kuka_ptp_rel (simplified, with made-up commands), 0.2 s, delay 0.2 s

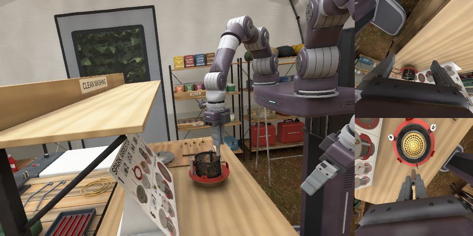R joints -45 43 22 73 0 40 -82, 393 149 984, 0 0 -100, -79 -61 0, 13. L joints 74 24 48 88 29 46 -159, 212 436 968, 24 -43 -87, 86 50 -1, 94. Torso joints 819. Base. Camera 554 886 1271, -2 -97 -23, -99 5 -10

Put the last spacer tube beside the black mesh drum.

R: PTP_REL {A1 0.01, A2 -0.56, A3 0.66, A4 0.93, A5 0.00, A6 -1.04, A7 -0.01}
R: GRIP(0.0)
